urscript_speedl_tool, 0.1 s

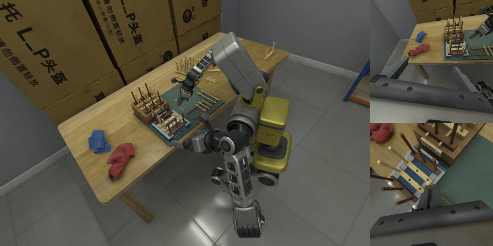R -140 770 864, -50 86 -4, -7 1 100, 7. L -68 565 433, -70 50 52, 71 36 61, 110. Base. Camera 912, -10 74 67, 99 13 0

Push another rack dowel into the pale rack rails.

speedl(in_tool([0.086, -0.049, 0.051, 0.35, 0.41, -0.47]), a=5) # right
rq_move(254) # right
speedl(in_tool([0.000, 0.000, 0.000, 0.00, 0.00, 0.00]), a=5) # left
rq_move(0) # left
set_base([0.000, 0.000, 0.00])
